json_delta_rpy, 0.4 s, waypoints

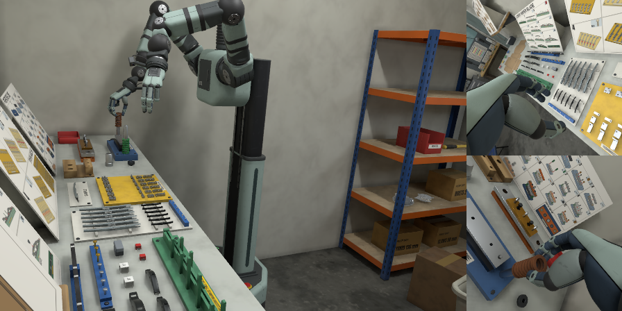R 463 -158 152, 1 0 -100, 98 20 1, 23, tips 13 20 104, 20 55 105, 5 56 105, -8 34 50. L 470 462 281, 0 -1 -100, -36 -93 1, 45, tips 13 -10 104, 20 -68 105, 5 -68 105, -8 -34 55. Base. Camera 734 1626 470, -41 -87 -26, -91 41 8

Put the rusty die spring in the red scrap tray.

{"right": {"position": {"x": 4.9, "y": -2.3, "z": 47.1}, "rotation": {"roll": 0.0, "pitch": 0.1, "yaw": 0.0}, "grip": 0.10, "thumb": {"thumb_x": 0.8, "thumb_y": 8.5, "thumb_z": -1.7}, "index": {"index_x": -0.7, "index_y": -4.9, "index_z": -1.6}, "middle": {"middle_x": 0.0, "middle_y": -3.2, "middle_z": -1.5}, "ring": {"ring_x": 0.0, "ring_y": 1.0, "ring_z": -1.4}}, "left": {"position": {"x": 0.2, "y": -0.1, "z": 0.1}, "thumb": {"thumb_x": 0.1, "thumb_y": -0.4, "thumb_z": 0.0}, "index": {"index_x": 0.0, "index_y": -0.5, "index_z": 0.0}, "middle": {"middle_x": 0.0, "middle_y": -0.1, "middle_z": 0.0}, "ring": {"ring_x": 0.0, "ring_y": 0.0, "ring_z": 0.1}}, "base": {"forward": -0.1, "left": 0.0, "turn_left": 0.0}}
